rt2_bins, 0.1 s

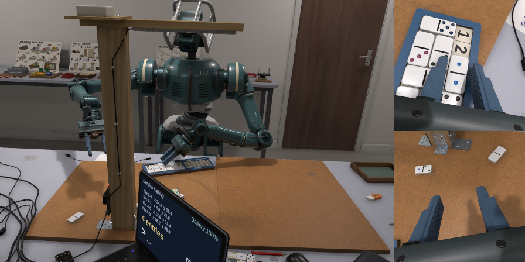R 545 -308 152, 69 33 -65, 43 -90 0, 44. L 353 -92 33, 25 -71 -66, -94 -34 0, 30. Base. Camera 1583 71 646, -93 -2 -36, -3 100 3

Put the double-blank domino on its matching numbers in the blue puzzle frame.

0 130 128 129 127 128 124 153 128 128 129 128 128 128 164 128 128 128
